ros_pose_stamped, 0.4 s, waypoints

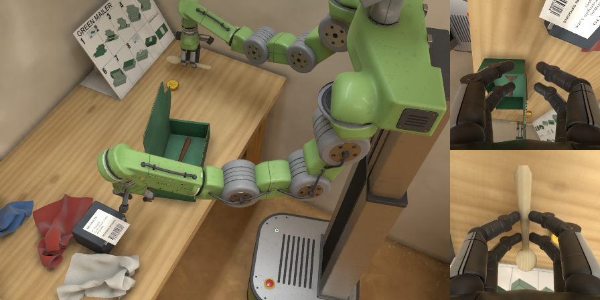R 591 -442 890, 0 0 -100, 3 100 0, 10, tips 19 -13 146, 18 13 146, -18 12 146, -18 -12 146. L 581 238 995, 2 -30 -95, 100 5 0, 30, tips 18 23 146, 18 -23 147, -18 -23 146, -18 22 147. Base. Camera 232 900 2113, 10 -61 -79, -98 -19 2
right_pose: {position: {x: 0.5905, y: -0.4421, z: 0.8898}, orientation: {x: -0.016, y: -1.000, z: 0.000, w: 0.000}}
right_gripper: {position: 0.0095}
right_thumb: {thumb_x: 0.0187, thumb_y: -0.0130, thumb_z: 0.1462}
right_index: {index_x: 0.0184, index_y: 0.0126, index_z: 0.1462}
right_middle: {middle_x: -0.0184, middle_y: 0.0121, middle_z: 0.1457}
right_ring: {ring_x: -0.0184, ring_y: -0.0117, ring_z: 0.1458}
left_pose: {position: {x: 0.5809, y: 0.2381, z: 0.9950}, orientation: {x: 0.683, y: 0.714, z: -0.105, w: 0.112}}
left_gripper: {position: 0.0298}
left_thumb: {thumb_x: 0.0181, thumb_y: 0.0231, thumb_z: 0.1461}
left_index: {index_x: 0.0184, index_y: -0.0227, index_z: 0.1466}
left_middle: {middle_x: -0.0184, middle_y: -0.0228, middle_z: 0.1463}
left_ring: {ring_x: -0.0184, ring_y: 0.0225, ring_z: 0.1467}
base: {forward: 0.0000, left: 0.0000, turn_left: 0.000}

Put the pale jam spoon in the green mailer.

right_pose: {position: {x: 0.5502, y: -0.3652, z: 0.9236}, orientation: {x: 0.261, y: -0.965, z: -0.006, w: 0.032}}
right_gripper: {position: 0.0000}
right_thumb: {thumb_x: 0.0183, thumb_y: -0.0012, thumb_z: 0.1412}
right_index: {index_x: 0.0184, index_y: -0.0043, index_z: 0.1388}
right_middle: {middle_x: -0.0184, middle_y: -0.0022, middle_z: 0.1391}
right_ring: {ring_x: -0.0184, ring_y: 0.0038, ring_z: 0.1390}
left_pose: {position: {x: 0.5805, y: 0.2389, z: 0.9949}, orientation: {x: 0.683, y: 0.714, z: -0.105, w: 0.113}}
left_gripper: {position: 0.0304}
left_thumb: {thumb_x: 0.0181, thumb_y: 0.0232, thumb_z: 0.1462}
left_index: {index_x: 0.0184, index_y: -0.0234, index_z: 0.1463}
left_middle: {middle_x: -0.0184, middle_y: -0.0231, middle_z: 0.1464}
left_ring: {ring_x: -0.0184, ring_y: 0.0231, ring_z: 0.1465}
